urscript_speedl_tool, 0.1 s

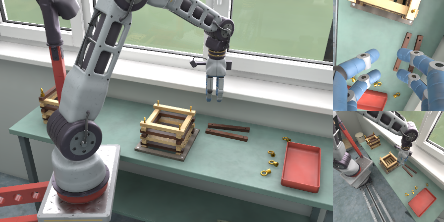R 169 649 1187, 0 100 0, 5 0 100, 25, tips 18 -21 147, 18 20 146, -18 21 147, -18 -21 147. Base. Camera 1584, 0 52 86, 100 0 0

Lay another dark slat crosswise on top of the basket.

speedl(in_tool([0.000, 0.000, 0.000, 0.00, 0.00, 0.00]), a=5)
rq_move(204)
set_thumb([0.000, 0.000, 0.000])
set_index([0.000, 0.000, 0.000])
set_middle([0.000, 0.000, 0.000])
set_ring([0.000, 0.000, 0.000])
set_base([0.143, -0.055, 0.13])
